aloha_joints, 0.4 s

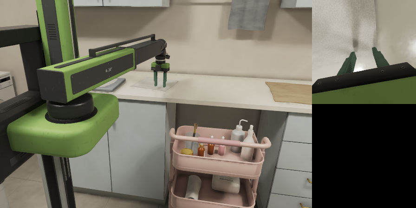R joints -81 335 0 -90 3, 188 843 945, 0 0 -100, 98 -21 0, 50. Torso joints 701. Camera 458 -654 1408, -18 91 -37, 98 20 1
[-1.408, 0.335, 0.000, -1.574, 0.048, 0.45, 0.701]

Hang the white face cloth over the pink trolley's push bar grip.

[-1.408, 0.335, 0.002, -1.572, 0.048, 0.45, 0.699]
